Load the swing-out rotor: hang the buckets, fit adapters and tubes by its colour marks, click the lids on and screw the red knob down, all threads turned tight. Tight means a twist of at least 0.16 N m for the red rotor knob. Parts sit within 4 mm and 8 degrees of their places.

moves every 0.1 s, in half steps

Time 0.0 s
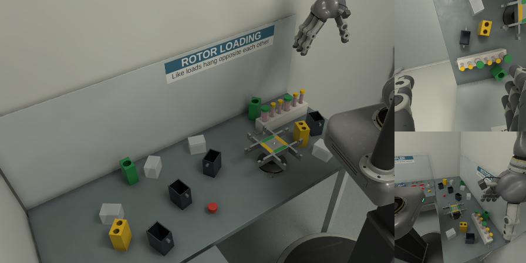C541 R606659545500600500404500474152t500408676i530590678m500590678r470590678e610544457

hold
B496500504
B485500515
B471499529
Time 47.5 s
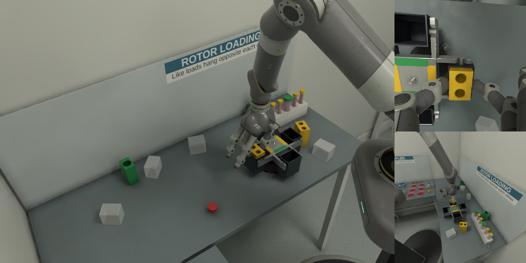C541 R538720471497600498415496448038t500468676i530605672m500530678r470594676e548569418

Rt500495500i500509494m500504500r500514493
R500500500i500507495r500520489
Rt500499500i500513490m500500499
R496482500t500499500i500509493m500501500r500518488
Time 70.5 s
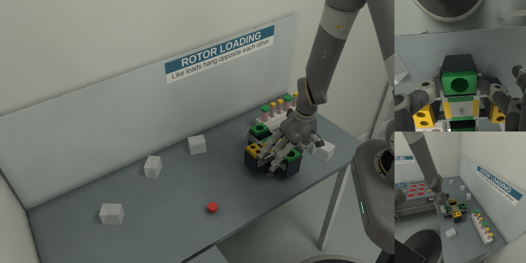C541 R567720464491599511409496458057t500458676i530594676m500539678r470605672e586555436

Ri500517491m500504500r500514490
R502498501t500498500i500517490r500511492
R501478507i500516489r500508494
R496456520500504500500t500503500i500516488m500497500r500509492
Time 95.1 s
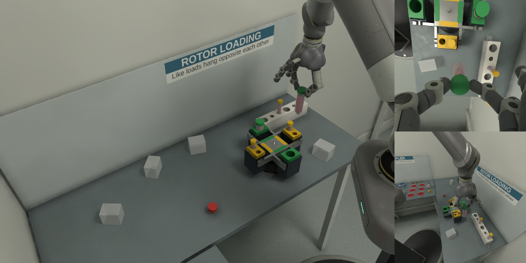C541 R582683505497600504446495584028t500472675i530599675m500524677r470599675e568557423

R486470397e528450408
R479476404i500497501r500498500
R470484404e553458424
R457492399e586456435
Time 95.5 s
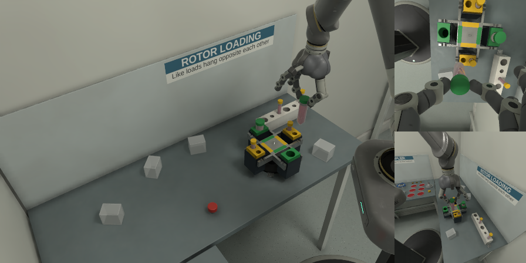C541 R577678483497600504446495584028t500472675i530596676m500524677r470596676e578546404

R451510402i500498501r500498501e581468460
R450536416e533488482
R462552440
R480554471
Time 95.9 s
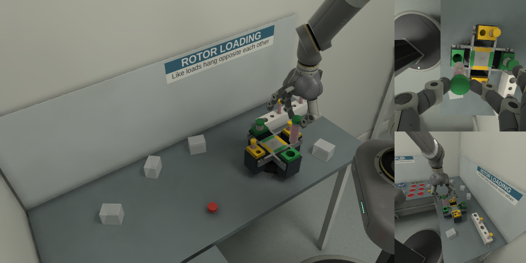C541 R568684465498600504446496584028t500472675i530595676m500524677r470594676e586543398

R496538491
R503516499
R500502500
hold
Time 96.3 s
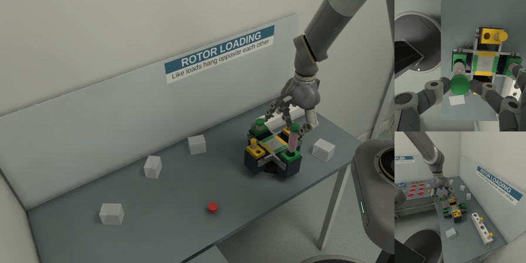C541 R567690464498600503446496584028t500472675i530594677m500524677r470594677e582544400

hold
R499502502
R497506501
R497518501
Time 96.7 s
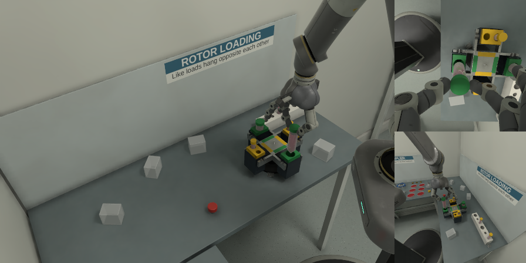C541 R567690464498600503446496584028t500472675i530594677m500524677r470594677e581545401

R500532500
R502548501
R500558500
R500562500500500500500
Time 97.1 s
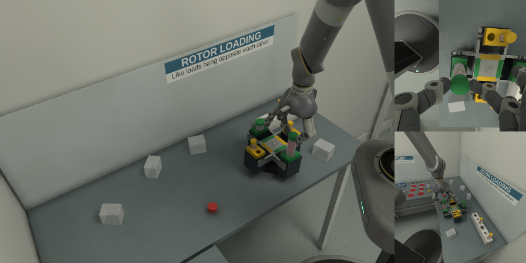C541 R566700464498600503446497584028t500472675i530594677m500524677r470594677e573549407

R501560498t500507498m500490497
R501548498500500500500t500502499m500497499
R502532501t500499500m500501500
R500516500t500498500m500502500
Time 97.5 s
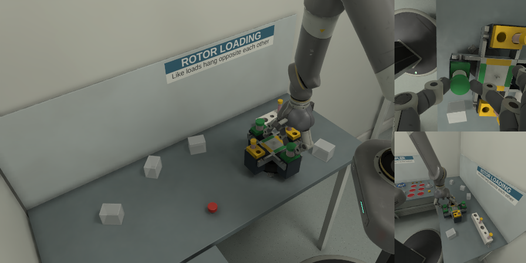C541 R566711464499600502446497584030t500472675i530594677m500525678r470594677e567555417

Rt500497500m500503500
Rt500496500m500503500
Rm500503500
Ri500514493m500503500r500514493
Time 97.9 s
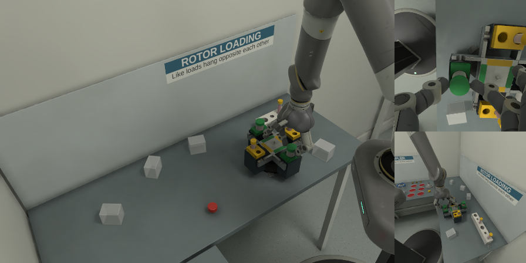C541 R566712464498600503446497584036t500469676i530594677m500528678r470594677e567555417

Rt500498500i500519489r500520489
R500498500i500523486m500502500r500520488
R501478503i500516489r500516489
R503450506t500501500i500513490m500499500r500514489
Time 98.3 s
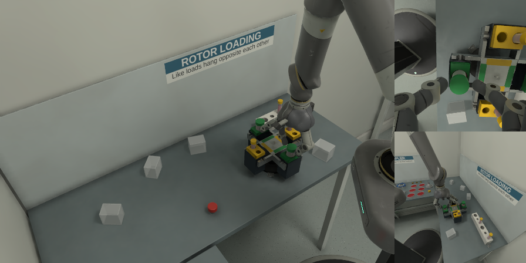C541 R566711464498600502446497584041t500467676i530615665m500531678r470613666e568554415

R512434532t500504500i500507494m500496500
R522432564
R530458596t500504500m500496500
R537492611t500501500r500500499
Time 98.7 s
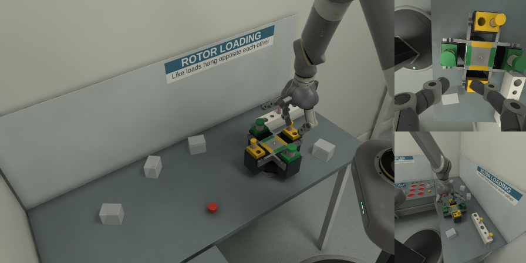C541 R571697477498600503446497584034t500470676i530624657m500527678r470625657e573551414

R540512618m500500501e476544582
R540516618t500501500m500498500r500499500
R540516615t500500501m500499500r500501499
R541516616t500502500m500496499r500501500
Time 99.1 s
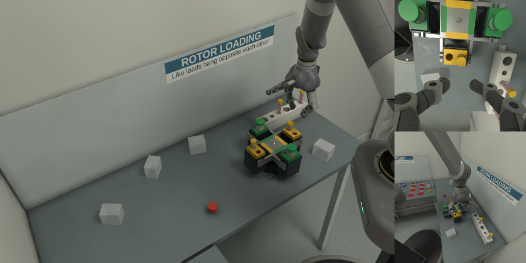C541 R580700503499600502446498584032t500471676i530625657m500526678r470624657e569561433

R540516618t500500501m500499500
R539516617t500501500
R539516617t500501500m500501500
R540516615m500501500e519566574
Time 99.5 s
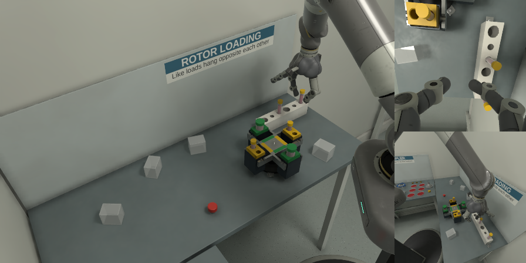C541 R588703526499600501446498584030t500471676i530625657m500525678r470625657e572575451

R540516615e522572572
R538514614
R532512595
R524510572
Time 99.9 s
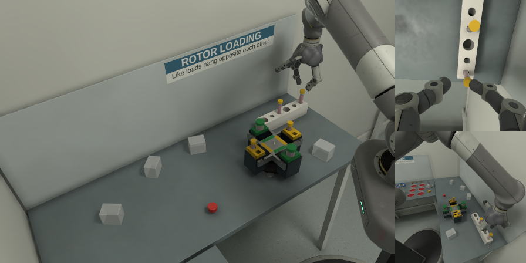C541 R597707553499600501446498584030t500472676i530625657m500525678r470625657e579591467

R511504542
R503500515
hold
hold
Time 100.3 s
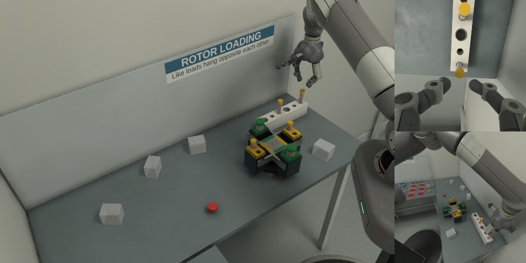C541 R599708558498600502446497584030t500472676i530625657m500525678r470625657e581595470

R498500499502500501500
hold
R500504500
R498520499
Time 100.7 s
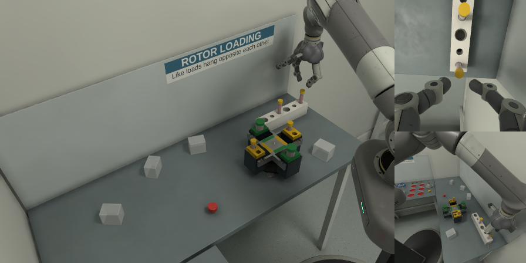C541 R599708558498600503446497584030t500472676i530625657m500525678r470625657e581595470

R498536499
R497544501
R500544500t500505500m500495500
R500536500
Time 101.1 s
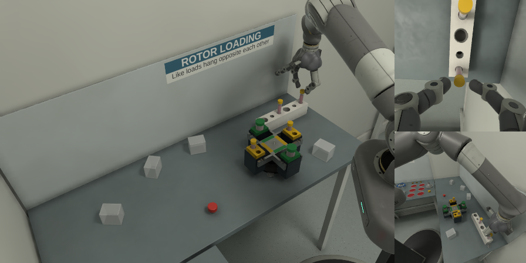C541 R598717558498600502446497584029t500472676i530625657m500525678r470625657e581600472

R500522500t500505500
R501510498t500505500m500495500
Rt500505500m500495500
Rt500505500
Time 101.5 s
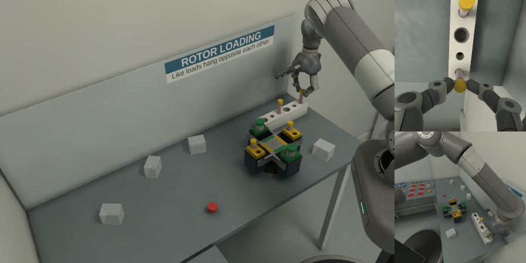C541 R598720558498600503446497584018t500478676i530625657m500520678r470625657e582602473

Rt500502499m500497499
Rt500505497i500497503m500491496r500497503
Rt500508496i500493506m500485494r500493506
R500492500t500509496i500491508r500491507
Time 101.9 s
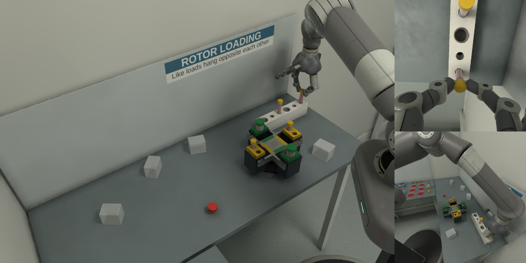C541 R598720558498600503446497584016t500479676i530623658m500519678r470624658e582601473

R500466500t500509497i500492507r500492506
R499436497i500492506r500492506
R499408486500498500500i500492506r500492505e490442467
R500400463500490500500i500494504r500492505e488424455
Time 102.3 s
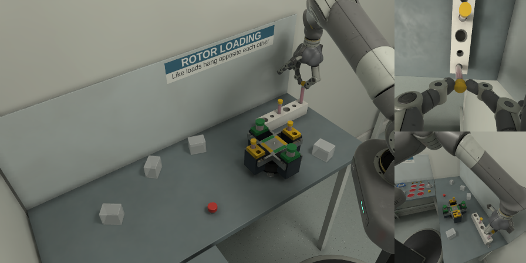C541 R599707557498600503445496584015t500479675i530612667m500518678r470612667e581593469

R497424423500466500500i500495503r500492505
R498450392498444499500r500492505
R495462379498426499500i500496502r500492505
R490466376498416499500i500495503r500493504
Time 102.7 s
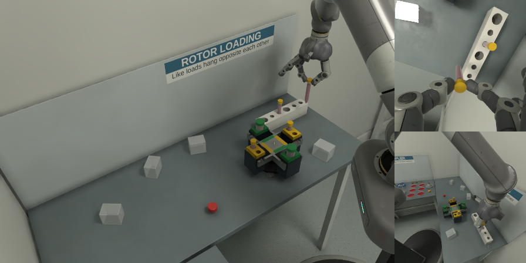C541 R598694536497600503418495556015t500479675i530606671m500518678r470602673e583571453

R486470376498412499500i500494503
R475472379498410499500
R461478383496412498500i500496502r500498501
R446484391496416498500i500496502
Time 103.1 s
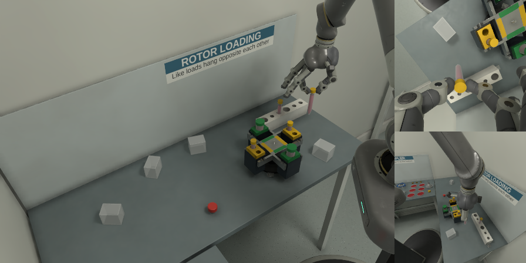C541 R592688510496600501400496492015t500479675i530600674m500518678r470598675e591553435

R426492402496424498500
R423500419498438499500
R443514446498464499500
R467520468497486501500i500498501m500486495r500499500
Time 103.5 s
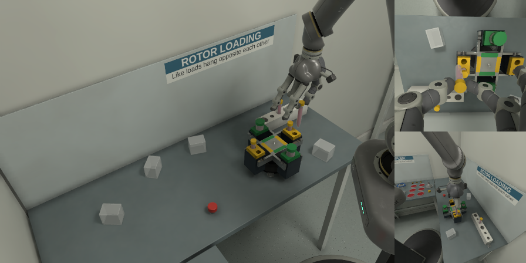C541 R578688492497600499414497449015t500479675i530598675m500518678r470597676e591548424

R486514488
hold
R500500500r500498500
hold
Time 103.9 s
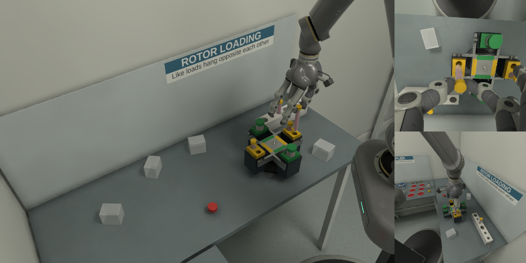C541 R576690490497600499415496448015t500479675i530596676m500518678r470596676e591549425

hold
R501502498499500502500
R502508496498500504500
R502522496
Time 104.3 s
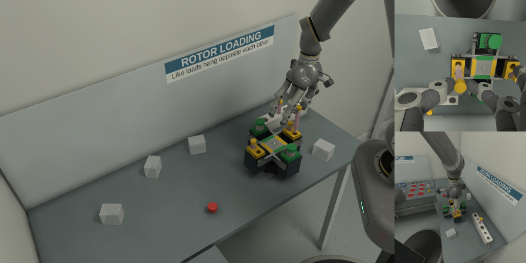C541 R576691490495600498415495448015t500479675i530596676m500518678r470594676e591549426

R501536498
R500550500
R500562500e476528539
R500564500
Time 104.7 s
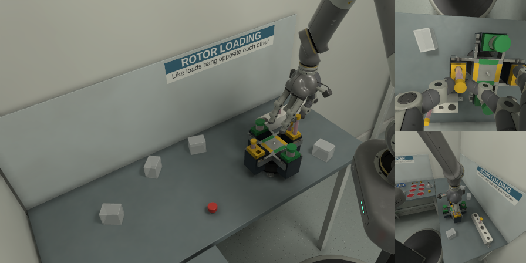C541 R576700490495600497415494448015t500479675i530596676m500518678r470594676e587553433

R500558500t500506498m500491497
R502544501t500501499m500498499
R500530500t500499500m500501500
Rt500497500m500502500
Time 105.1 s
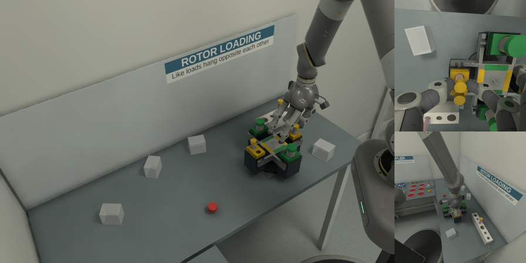C541 R576712490495600497415495448017t500478675i530596676m500519678r470594676e585559440

Rt500496500m500503500
R500498500t500496500m500504500
Ri500507497r500507497
Rt500498500i500516491m500503500r500515492
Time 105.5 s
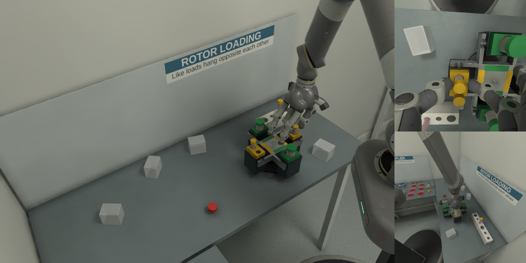C541 R576712490495600497415494448024t500475675i530596676m500522678r470594676e585559440

R500492500t500498500i500517490m500502500r500522488
R500468504500502500500i500513491r500519488
R499450518500512500500i500512491m500501500r500515489
R497452546501536498500i500511491r500509492
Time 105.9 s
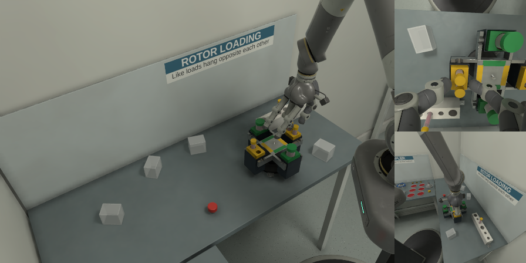C541 R576708491495600498414494450028t500473675i530614666m500525678r470616664e586556436

R496468571499558497500i500509492
R493492580498572499500r500504497
R493508580500578500500
R494512581501580498500i500502499
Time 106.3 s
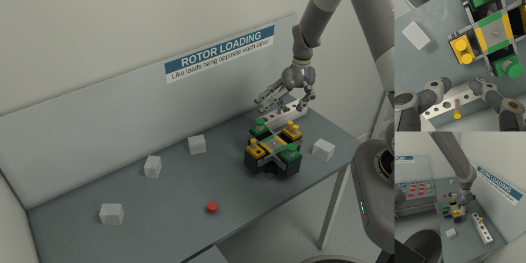C541 R575703508495600500400495502029t500473675i530623657m500525678r470625656e579561441

R493512580501580498500e450552534
R494514579500578500500e451556532
R494514581502578501500
R493512583503576499500
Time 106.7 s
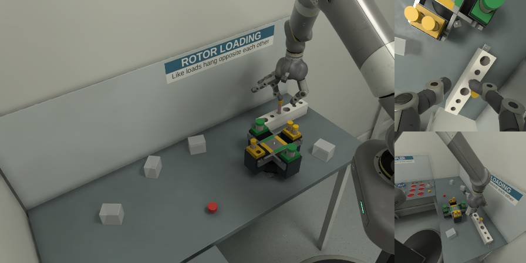C541 R573706526497600502420496559029t500473675i530625657m500525678r470625657e569574449

R494512579501566498500
R495510568500544500500
R496508553502522501500
R499504527
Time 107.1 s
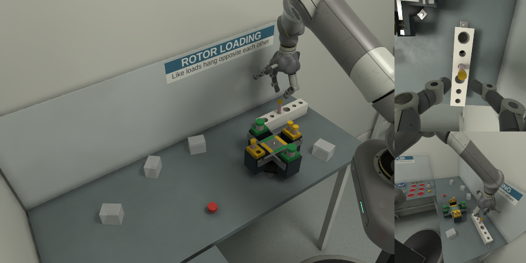C541 R572708541498600502446497584029t500473675i530625657m500525678r470625657e564587456

hold
hold
hold
R502516501
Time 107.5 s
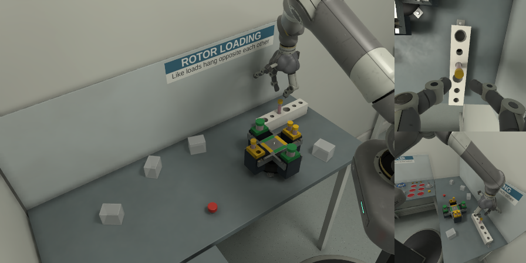C541 R572708542498600503446497584029t500473675i530625657m500525678r470625657e565587456

R500534500
R501544498
R500544500t500503500m500496500
R500536500t500504500m500495500
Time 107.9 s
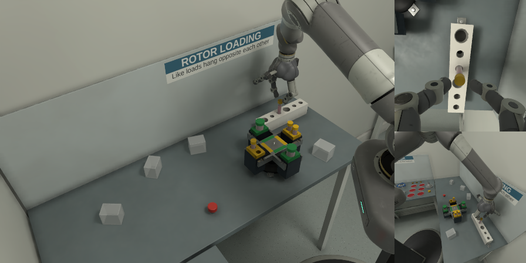C541 R572716542498600503446497584029t500473675i530625657m500525678r470625657e564592459

R500526500m500495500
R501514498t500504500m500495500
Rt500504500m500495500
Rt500504500m500495500
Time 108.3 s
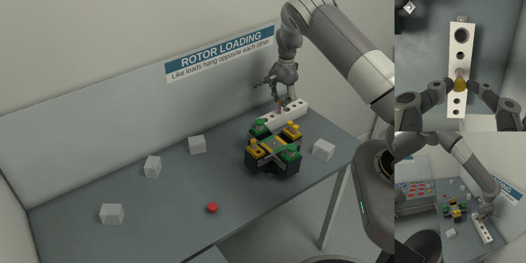C541 R572720542498600503446497584019t500477676i530625657m500519678r470625657e564594460

Rt500501500m500497499
Rt500504499i500498502m500492497r500498502
Rt500507497i500493506m500487494r500493506
R500496500t500509496i500492507m500486494r500491508
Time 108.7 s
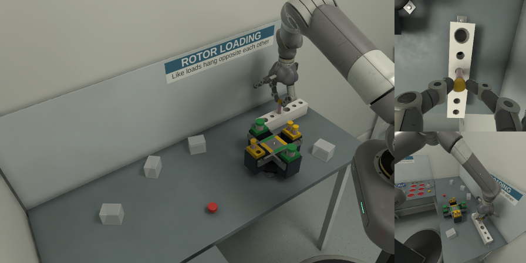C541 R572720542498600503446496584016t500478676i530623659m500518678r470623659e564593460

R500474500t500510496i500492507m500485494r500491507
R498444499i500492506m500486495r500492506
R498412495t500509497i500492506r500492506e498454470
R500394488500498500500i500493505r500492505
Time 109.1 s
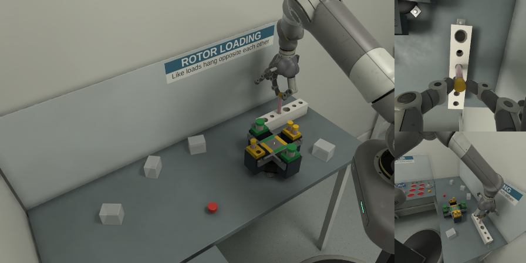C541 R572712542498600503446496584015t500479675i530614666m500517678r470613666e564587456

R494398460500486500500i500493504r500492505
R492416427498474499500i500496502r500496502
R487448399498464499500i500496502r500495503
R484478384498454499500i500494503r500495503
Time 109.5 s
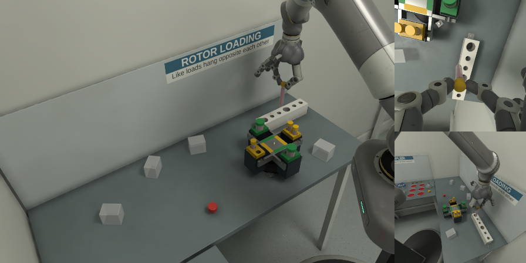C541 R570691528497600504432495573015t500479675i530606671m500517678r470605671e567569442

R480494378498450499500i500493504r500494503
R476498377498450499500
R465500381498450499500i500495502e518454430
R452500387498450499500r500497501
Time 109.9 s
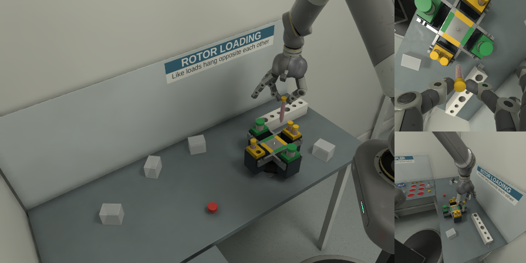C541 R565690501496600503409495542015t500479675i530599675m500517678r470599675e573555425

R440500392497448496500
R433500397498450499500i500497501r500496501
R426500405498458499500
R427500417498468499500
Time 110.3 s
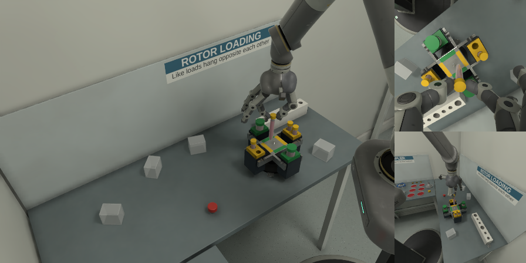C541 R550690478496600501400496506015t500479675i530595676m500517678r470595676e576549413

R439500437498480499500
R457500458
R477500480499498502500
R494500494
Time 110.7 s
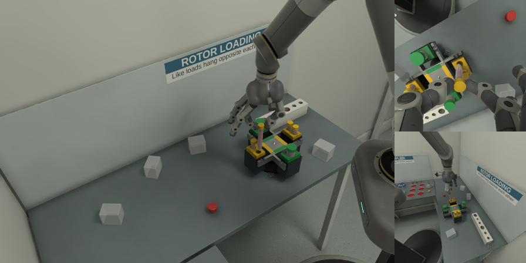C541 R540690468497600501400497497015t500479675i530595676m500517678r470595676e575549408

hold
hold
R497500501
R497506501497500501500
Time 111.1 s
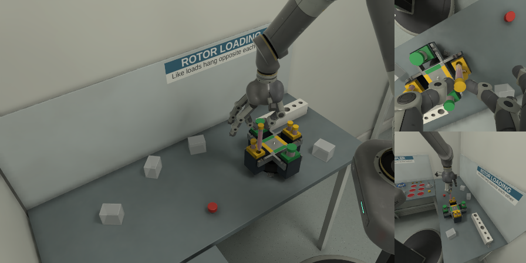C541 R540690468496600500400496497015t500479675i530595676m500517678r470594676e575549408

R498518499
R500532500500500500500
R500548500
R500560500
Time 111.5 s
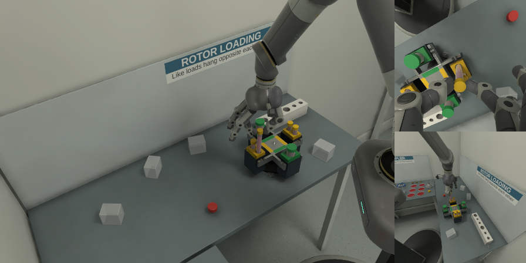C541 R539695468496600500400496497015t500479675i530595676m500517678r470595676e570552412

R502564501
R500560500t500507498m500489496
R501548498t500502499m500496499
R501534498t500499500m500501500
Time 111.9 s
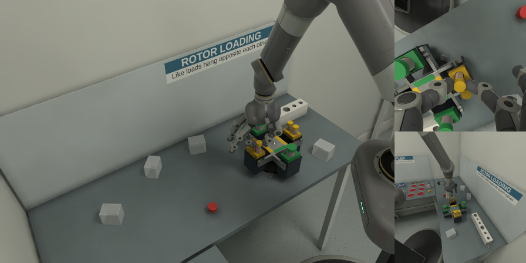C541 R539710468496600499400496497016t500478675i530595676m500518678r470594676e564558419

R500516500t500498500m500502500
Rt500497500m500503500
Rt500496500m500504500
Ri500502499m500504500r500502499
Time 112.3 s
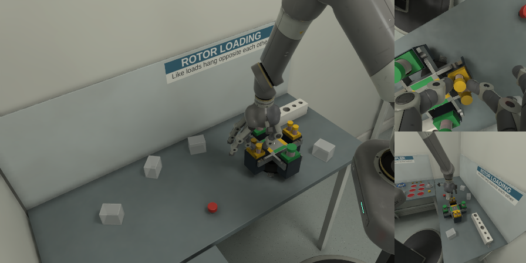C541 R539712468496600500400496497022t500475675i530595676m500521678r470594676e563559421

Rt500498500i500514493m500504500r500514493
R500494500t500497500i500517491m500505500r500520489
R499470502t500489500i500517490m500512500e505486478
R490446506t500481500i500516489m500519500r500515490
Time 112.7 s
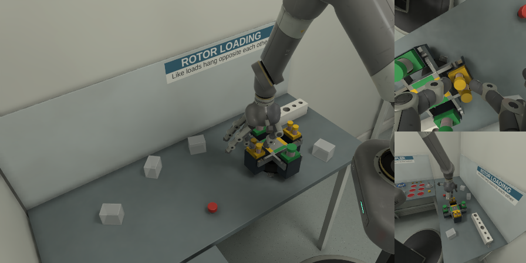C541 R539711468496600500400496497029t500473675i530608669m500526678r470609669e564557419

R461446526500496500500t500480500i500514490m500520500r500512491
R431464547500494500500t500485500i500510492r500509493
R413504559499492497500r500505495
R406536563501490498500i500502498r500503498
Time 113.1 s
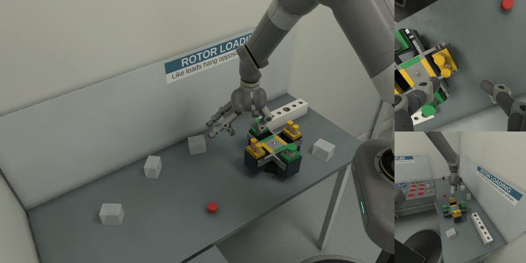C541 R529701475496600500400496494068t500454676i530622659m500545678r470622659e559560418

R406550563500490500500i500504496
R408550564501490503500
R409552562501490503500
R409552562502490501500e448592540
